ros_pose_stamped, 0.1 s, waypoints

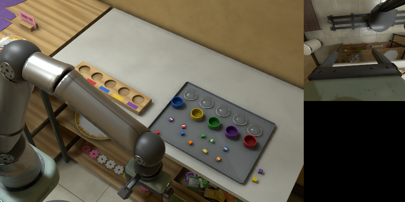R 136 -466 273, 0 0 -100, 0 100 0, 110. Base. Camera -219 -701 1181, 54 34 -77, 55 -84 1
pose: {position: {x: 0.1360, y: -0.4663, z: 0.2727}, orientation: {x: 0.000, y: 1.000, z: 0.000, w: 0.000}}
gripper: {position: 0.1100}
base: {forward: 0.0000, left: 0.0000, turn_left: 0.000}

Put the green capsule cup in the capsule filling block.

pose: {position: {x: 0.1365, y: -0.4663, z: 0.2726}, orientation: {x: 0.000, y: 1.000, z: 0.000, w: 0.000}}
base: {forward: -0.0018, left: -0.0632, turn_left: 0.004}
